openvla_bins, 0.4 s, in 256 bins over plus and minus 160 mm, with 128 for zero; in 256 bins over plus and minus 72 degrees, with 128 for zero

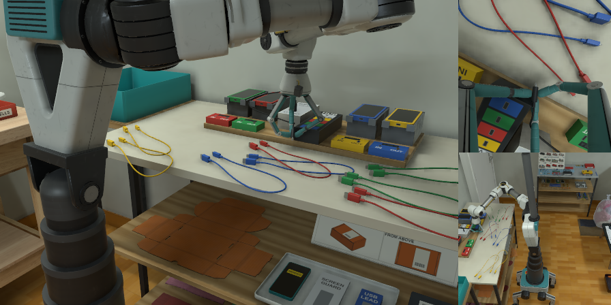R 180 -26 1147, 1 93 37, -83 -20 52, 9, tips 0 -11 166, 10 6 166, -8 5 166. Base. Camera 403, 0 -93 -36

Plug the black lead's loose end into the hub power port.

127 127 125 128 125 127 0 128 128 128 128 128 128 128 128 128 128 128 128
